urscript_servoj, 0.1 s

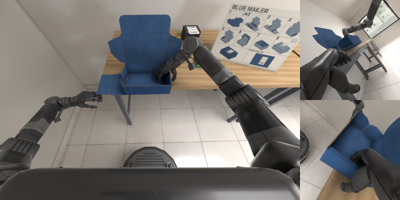R joints 63 26 -52 75 84 -84 -54, 525 -97 880, 2 -7 -100, -4 100 -7, 65, tips 15 7 125, 21 87 126, 4 86 126, -12 87 122, -27 88 109. L joints 24 47 -25 53 142 -90 -111, 419 322 785, 16 -75 -64, -13 63 -77, 72, tips 15 -3 124, 21 -90 125, 4 -91 125, -12 -91 122, -27 -91 108. Torso joints 279. Base. Head 0 55. Camera 85 1 1355, 53 0 -85, 0 -100 0
servoj([1.1003, 0.4468, -0.8998, 1.3148, 1.4597, -1.4688, -0.9449]) # right
rq_move(82) # right
set_thumb([0.015, 0.007, 0.125]) # right
set_index([0.021, 0.087, 0.126]) # right
set_middle([0.004, 0.086, 0.126]) # right
set_ring([-0.012, 0.087, 0.122]) # right
set_little([-0.027, 0.088, 0.109]) # right
servoj([0.4124, 0.8181, -0.4342, 0.9217, 2.4827, -1.5719, -1.9374]) # left
rq_move(63) # left
set_thumb([0.015, -0.003, 0.124]) # left
set_index([0.021, -0.090, 0.125]) # left
set_middle([0.004, -0.091, 0.125]) # left
set_ring([-0.012, -0.091, 0.122]) # left
set_little([-0.027, -0.091, 0.108]) # left
set_torso([0.279])
set_base([0.000, 0.000, 0.0000])
set_head([-0.0021, 0.9591])

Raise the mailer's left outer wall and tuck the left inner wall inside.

servoj([1.0954, 0.4400, -0.9225, 1.3051, 1.4342, -1.4692, -0.9406]) # right
rq_move(71) # right
set_index([0.021, 0.093, 0.125]) # right
set_middle([0.003, 0.088, 0.126]) # right
set_little([-0.027, 0.089, 0.110]) # right
servoj([0.4069, 0.8284, -0.4280, 0.9470, 2.4877, -1.5619, -1.9211]) # left
rq_move(62) # left
set_thumb([0.014, -0.003, 0.124]) # left
set_middle([0.004, -0.090, 0.125]) # left
set_little([-0.027, -0.092, 0.109]) # left
